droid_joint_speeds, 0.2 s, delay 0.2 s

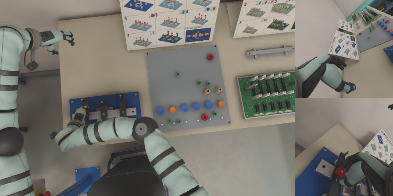R joints 88 -2 -88 73 83 -110 151, 438 141 59, 0 0 -100, 95 -31 0, 22, tips 11 22 104, 20 57 105, 5 56 104. L joints 91 31 -43 35 118 -95 -12, 661 124 296, 0 0 -100, -49 87 0, 50, tips 13 -8 105, 20 -71 106, 5 -71 106. Torso joints 299. Base. Camera 308 -125 1042, 17 -2 -99, -15 -99 0

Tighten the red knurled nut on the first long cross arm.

[-0.14, 0.64, -0.03, 0.73, -0.98, 1.47, -2.11, 0.65, -0.001, -0.005, 0.000, 0.000, 0.006, 0.000, -0.001, 0.010, 0.001, 0.00, 0.00, 0.00, 0.00, 0.00, 0.01, 0.00, 0.38, 0.000, 0.000, 0.000, 0.000, 0.000, 0.000, 0.000, 0.000, 0.000, 0.002, 0.000, 0.000, 0.00]
